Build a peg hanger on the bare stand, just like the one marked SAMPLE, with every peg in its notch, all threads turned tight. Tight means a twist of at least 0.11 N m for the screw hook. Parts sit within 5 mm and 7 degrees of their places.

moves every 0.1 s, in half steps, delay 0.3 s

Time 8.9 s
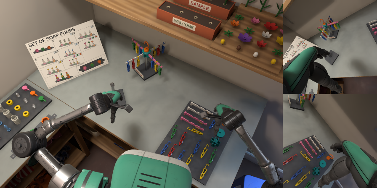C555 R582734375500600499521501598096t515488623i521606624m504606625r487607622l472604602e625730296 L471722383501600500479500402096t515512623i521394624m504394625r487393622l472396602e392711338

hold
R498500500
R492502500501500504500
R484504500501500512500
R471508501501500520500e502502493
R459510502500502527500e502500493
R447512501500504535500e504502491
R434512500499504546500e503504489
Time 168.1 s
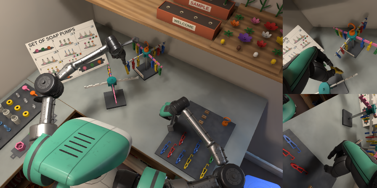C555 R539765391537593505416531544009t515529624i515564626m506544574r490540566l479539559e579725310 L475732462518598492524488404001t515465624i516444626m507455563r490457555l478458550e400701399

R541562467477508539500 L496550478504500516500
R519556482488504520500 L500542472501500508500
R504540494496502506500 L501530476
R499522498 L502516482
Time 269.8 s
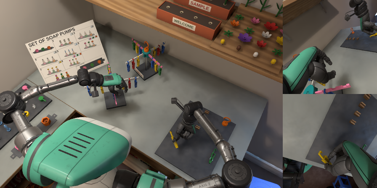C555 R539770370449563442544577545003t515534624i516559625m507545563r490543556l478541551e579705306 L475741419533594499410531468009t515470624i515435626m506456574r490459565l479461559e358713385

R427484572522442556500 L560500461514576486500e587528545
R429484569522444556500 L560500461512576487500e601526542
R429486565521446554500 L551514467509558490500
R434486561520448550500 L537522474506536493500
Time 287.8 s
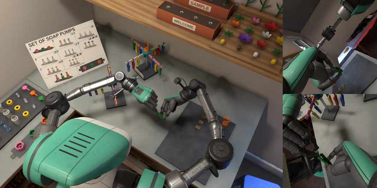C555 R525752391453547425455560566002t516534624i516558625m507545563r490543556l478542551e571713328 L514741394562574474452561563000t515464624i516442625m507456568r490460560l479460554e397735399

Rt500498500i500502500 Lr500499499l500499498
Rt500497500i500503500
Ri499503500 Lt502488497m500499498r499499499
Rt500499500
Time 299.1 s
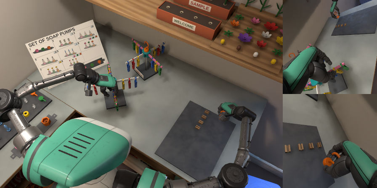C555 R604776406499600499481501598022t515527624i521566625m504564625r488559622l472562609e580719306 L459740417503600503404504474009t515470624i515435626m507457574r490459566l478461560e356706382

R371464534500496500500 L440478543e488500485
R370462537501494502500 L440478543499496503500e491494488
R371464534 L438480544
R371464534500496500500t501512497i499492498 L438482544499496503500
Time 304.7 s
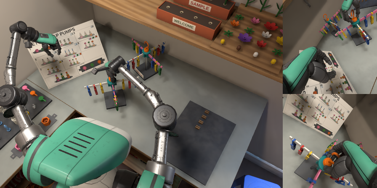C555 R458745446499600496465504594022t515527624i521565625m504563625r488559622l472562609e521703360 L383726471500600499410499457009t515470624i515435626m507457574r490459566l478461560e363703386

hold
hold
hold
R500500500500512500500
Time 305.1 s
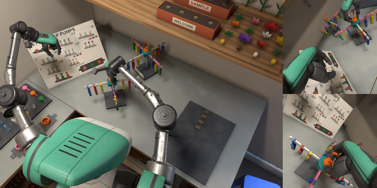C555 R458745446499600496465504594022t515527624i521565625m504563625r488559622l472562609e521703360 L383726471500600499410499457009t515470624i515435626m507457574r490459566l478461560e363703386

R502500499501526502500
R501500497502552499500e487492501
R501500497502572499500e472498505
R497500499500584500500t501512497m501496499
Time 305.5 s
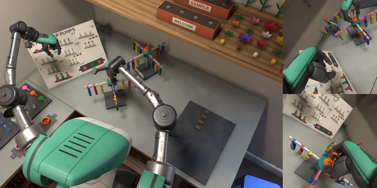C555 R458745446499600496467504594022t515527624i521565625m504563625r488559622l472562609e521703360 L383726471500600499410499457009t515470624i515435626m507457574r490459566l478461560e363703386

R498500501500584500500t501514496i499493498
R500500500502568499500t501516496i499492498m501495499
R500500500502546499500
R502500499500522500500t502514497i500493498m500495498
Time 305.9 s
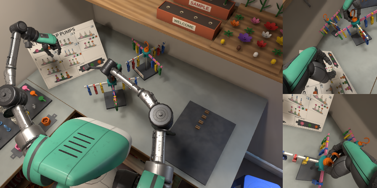C555 R458745446497600497512503599022t515527624i521565625m504563625r488559622l472562609e516701361 L383726471500600499410499457009t515470624i515435626m507457574r490459566l478461560e363703386

Rt501511497i500494498
hold
hold
Ri499494499m500496499
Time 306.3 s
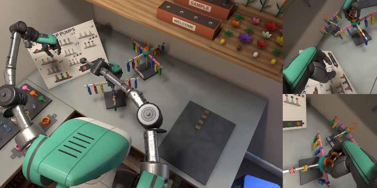C555 R458745446497600500546502589022t515528624i521565625m504564626r488559622l472562609e507701361 L383726471500600499410499457009t515470624i515435626m507457574r490459566l478461560e363703386

hold
hold
hold
hold
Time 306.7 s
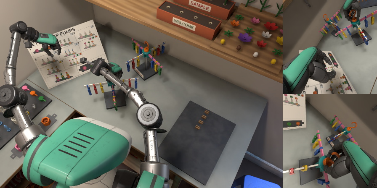C555 R458745446497600499546502589022t515527624i521565625m504564625r488559622l472562609e507701361 L383726471500600499410499457009t515470624i515435626m507457574r490459566l478461560e363703386

hold
hold
hold
hold
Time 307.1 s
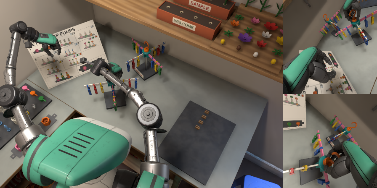C555 R458745446497600499546502589022t515528624i521566625m504564626r488559622l472562609e507701361 L383726471500600499410499457009t515470624i515435626m507457574r490459566l478461560e363703386

R500502500499500498500t500505499i500497499m500498499
R500502500500496496500t500501500i500499500m500499500e501512502
R499502498502484495500t500499500i500501500m500501500r500501500l500501500e517514504
R501502497502470495500t500499500i500502500m500502500r500502500l500502500
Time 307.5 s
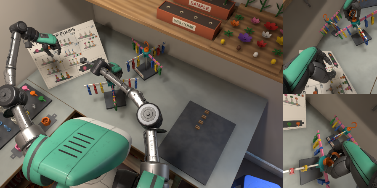C555 R458745446497600499546502589022t515528624i521566625m504564626r488559622l472562609e507701361 L383726471500600499410499457009t515470624i515435626m507457574r490459566l478461560e363703386

R501500497501444497500t500498500i500503500m500503500r500503500l500503500
R501498497501422497500t500497500i500503500m500503500r500504500l500504500
R501498497500410500500t500496500i500504500m500506500r500509500l500509500e571514493
R501498497501408502500r500510500l500510500
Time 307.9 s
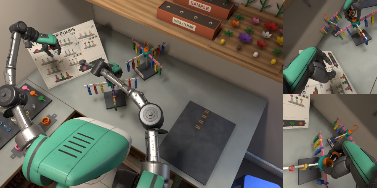C555 R458745446500600500536500593025t515526624i521567625m504565626r488560622l472563609e509703361 L383726471500600499410499457009t515470624i515435626m507457574r490459566l478461560e363703386

R500498500501410502500
R500500500501412502500e516528502
R500500500498416501500e493512503
R500498500500420500500e475500503
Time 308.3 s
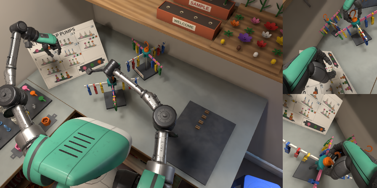C555 R458745446501600500487500599032t515523624i521571625m504570626r487567622l472569609e522706361 L383725471500600499410499457009t515470624i515435626m507457574r490459566l478461560e363703386

R499500498501438502500
R500498500501458502500
R502502499500480500500
R500500500
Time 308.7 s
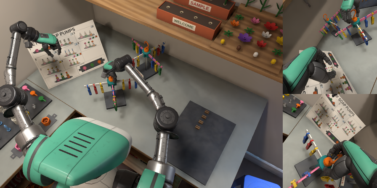C555 R458745446501600499428501569035t515521624i521572625m504572626r487572622l472574609e522709361 L383726471500600499410499457009t515470624i515435626m507457574r490459566l478461560e363703386

hold
R500498500500500500500
hold
hold
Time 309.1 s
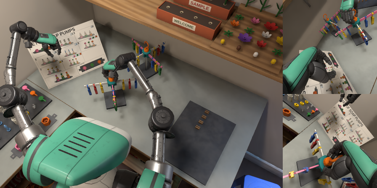C555 R458745446500600499416501554035t515521624i521572625m504572626r487572622l472574609e518710362 L383726471500600499410499457009t515470624i515435626m507457574r490459566l478461560e363703386

R499500498500502500500t500503500i500497500m500497500r500497500l501497500
Rt500505500i500495500m500494500r500494500l501495500
R500500500500506500500i500495500l500495500
R500500500500508500500t500504500i500495500m500494500r500494500l500495500
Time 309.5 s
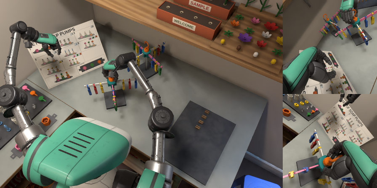C555 R458745446500600499416501554035t515521624i521572625m504572626r487572622l472574609e518710362 L383726471500600499410499457009t515470624i515435626m507457574r490459566l478461560e363703386

R500498500500510500500t500504500i500495500m500494500r500494500l500495500
R502498499500516500500t500499500i500499500m500494500r500494500l500495500
R502500499500536500500t500505499i500497499m501498499l500494500e526478494
R500500500500556500500t501512497i500494498m501498498l500496500
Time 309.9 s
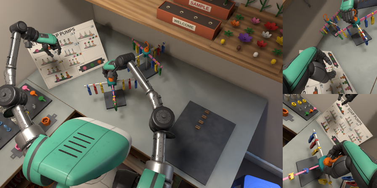C555 R458745446500600499418501557025t515526624i521566626m504565626r487565622l472568609e519710362 L383726471500600499410499457009t515470624i515435626m507457574r490459566l478461560e363703386

R499498498500574500500t502519495i500492498m501497498
R499498498500584500500t501517495m500496498e503466492
R500498500500592500500i499490498m500493498r500498500l500499500e484480498
R498498501500596500500i499489497e462488502
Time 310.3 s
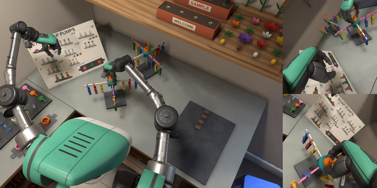C555 R458745446500600499438501578023t515527624i521565625m504565626r487560622l472562609e523706361 L383726471500600499410499457009t515470624i515435626m507457574r490459566l478461560e363703386

R498498501500598500500t501515496l500499500e444498505
R500498500500594500500
R500498500500576500500
R499498498500552500500
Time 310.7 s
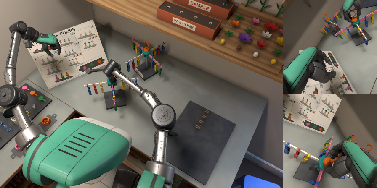C555 R458745446500600500498500600021t515528624i521565626m504565626r487558622l472561609e520702360 L383726471500600499410499457009t515470624i515435626m507457574r490459566l478461560e363703386

R501498497500528500500
hold
hold
hold
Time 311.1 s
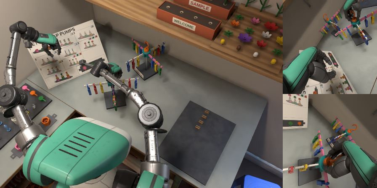C555 R458745446500600501544499590021t515528624i521565626m504564626r488558622l472561609e508702361 L383726471500600499410499457009t515470624i515435626m507457574r490459566l478461560e363703386

hold
hold
R499496498
hold
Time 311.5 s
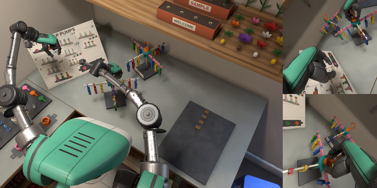C555 R458745446501600501545499589021t515528624i521565626m504564626r488558622l472561609e506702361 L383726471500600499410499457009t515470624i515435626m507457574r490459566l478461560e363703386

hold
hold
hold
hold
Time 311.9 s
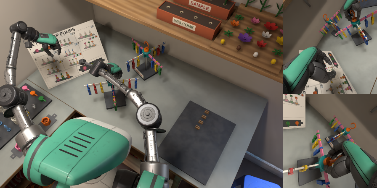C555 R458745446501600501545499589021t515528624i521565626m504564626r488558622l472561609e506702361 L383726471500600499410499457009t515470624i515435626m507457574r490459566l478461560e363703386

hold
hold
R499498498500498500500t501510498i500494499m500496499
R499496498500496500500t500502500i500499500m500499500
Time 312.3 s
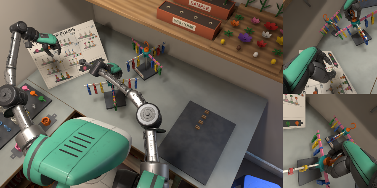C555 R458745446501600501545499589021t515528624i521565626m504564626r488558622l472561609e506702361 L383726471500600499410499457009t515470624i515435626m507457574r490459566l478461560e363703386

R499496498500484500500t500499500i500501500m500501500r500501500l500501500
R499498498500470500500t500499500i500501500m500502500r500502500l500502500
R501498497498446501500t500498499i500502499m500502499r500503500l500503500
R501498497498424501500i500502500m500503500r500503500l500503500
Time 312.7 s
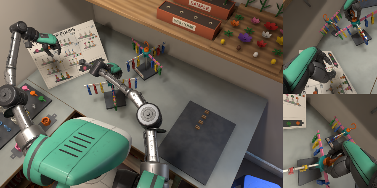C555 R458745446501600501543499590023t515527625i521566626m504565626r488558622l472561609e506702361 L383726471500600499410499457009t515470624i515435626m507457574r490459566l478461560e363703386

R501498497500410500500t500495500i500506500m500506500r500509500l500509500e569518496
R501498497500408500500t500496501i500505500m500505500r500510500l500510500
R502498499500410500500i500503499r500510500l500509500
R500502500501412502500e516526502
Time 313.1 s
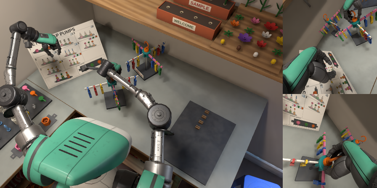C555 R458745446501600499511500599027t515525624i521568626m504567626r487561622l472563609e516703361 L383726471500600499410499457009t515470624i515435626m507457574r490459566l478461560e363703386

R500502500501416502500i500499500e497514503
R500500500501422502500t500501500e478508504
R500500500500438500500
R500500500500458500500
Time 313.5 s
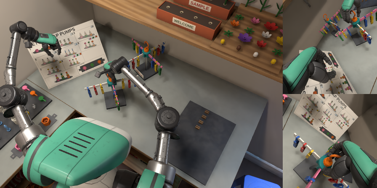C555 R458745446501600499443501582036t515521625i521572625m504572626r487572622l472574609e524708361 L383726471500600499410499457009t515470624i515435626m507457574r490459566l478461560e363703386

R499500498500480500500e484500502
R502500499
hold
R502500499500500500500
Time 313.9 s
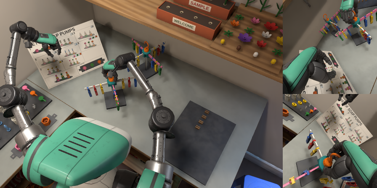C555 R458745446500600499416501555035t515522625i521572625m504572626r487573622l472574609e518710362 L383726471500600499410499457009t515470624i515435626m507457574r490459566l478461560e363703386

hold
hold
hold
hold
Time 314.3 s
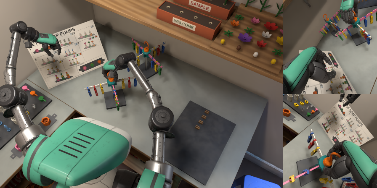C555 R458745446500600499416501554035t515522625i521572625m504572626r487573622l472574609e518710362 L383726471500600499410499457009t515470624i515435626m507457574r490459566l478461560e363703386

hold
hold
hold
hold
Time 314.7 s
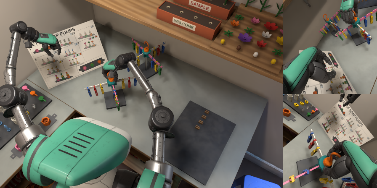C555 R458745446500600499416501554035t515522625i521572625m504572626r487573622l472574609e518710362 L383726471500600499410499457009t515470624i515435626m507457574r490459566l478461560e363703386

hold
hold
Rt500506500i500495500m500494500r500494500l500495500
R500498500500502500500
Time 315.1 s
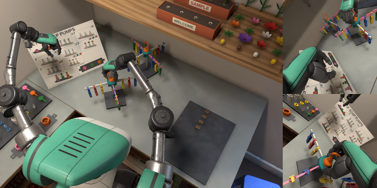C555 R458745446500600499416501554035t515522625i521572625m504572626r487573622l472574609e518710362 L383726471500600499410499457009t515470624i515435626m507457574r490459566l478461560e363703386

R500498500500506500500t500506500i500495500m500494500r500494500l500495500
R500498500500508500500t500506500i500495500m500494500r500494500l500495500
R500500500500510500500t500501500i500499500m500494500r500494500l500495500
R500500500500516500500t500502499i500498499m500499499r500494500l501494500
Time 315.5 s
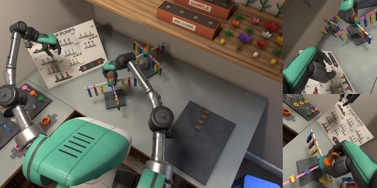C555 R458745446500600499416501555026t515526625i521568626m504567626r487568622l472570609e518710362 L383726471500600499410499457009t515470624i515435626m507457574r490459566l478461560e363703386

R500500500500536500500t501509497i500495498m500498498l501495500
R500498500500556500500t501516495i499493498m500497498e530466488
R499496498500574500500
R499498498500584500500i499493499e505466491
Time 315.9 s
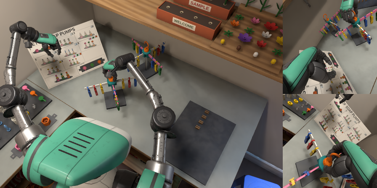C555 R458745446500600499422501563024t515526625i521566625m504564626r487561622l472564609e520709362 L383726471500600499410499457009t515470624i515435626m507457574r490459566l478461560e363703386

R499498498500592500500t502514496i500491498m501495498e485486500
R500498500500596500500t502516496i500489497m501494498e462496507
R500496500500598500500
R498498501502594499500
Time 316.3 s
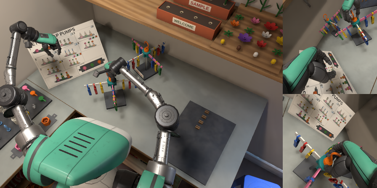C555 R458745446500600499464501593021t515530624i521567626m503565626r487560622l473561609e524702360 L383726471500600499410499457009t515470624i515435626m507457574r490459566l478461560e363703386

R498496501502576499500e428508507
R500498500500552500500
R502500499498528501500
hold
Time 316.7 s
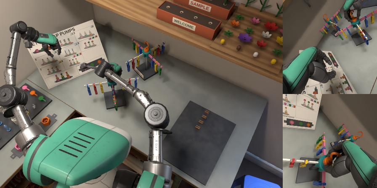C555 R458745446501600501529499596021t514529624i522566625m504565626r487560622l473561609e513701361 L383726471500600499410499457009t515470624i515435626m507457574r490459566l478461560e363703386

hold
Rt503516495
hold
hold
